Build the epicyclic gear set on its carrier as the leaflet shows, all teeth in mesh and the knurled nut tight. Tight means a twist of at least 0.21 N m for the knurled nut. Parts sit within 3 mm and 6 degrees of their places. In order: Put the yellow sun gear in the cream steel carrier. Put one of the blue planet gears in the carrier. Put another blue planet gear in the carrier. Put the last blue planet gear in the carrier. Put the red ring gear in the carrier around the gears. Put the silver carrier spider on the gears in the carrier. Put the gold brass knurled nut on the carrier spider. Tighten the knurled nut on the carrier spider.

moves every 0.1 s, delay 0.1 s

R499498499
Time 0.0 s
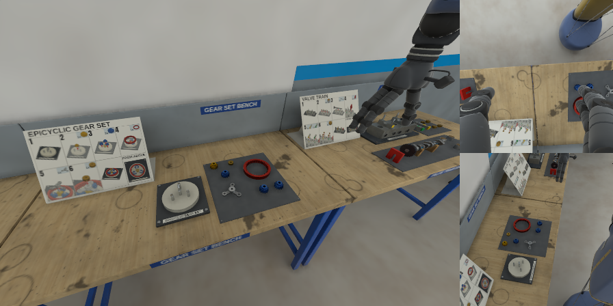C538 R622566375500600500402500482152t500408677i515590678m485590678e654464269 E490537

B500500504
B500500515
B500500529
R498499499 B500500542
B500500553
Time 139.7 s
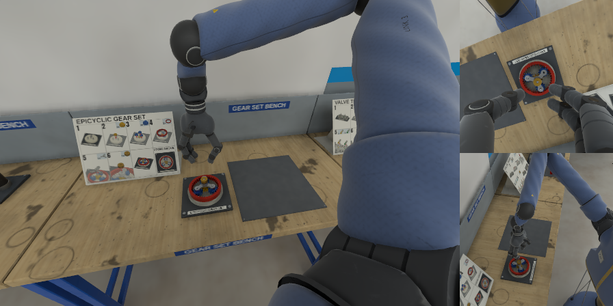C538 R473600372500600499402500522043t500467677i515533678m485533678e579484376 E467537

done
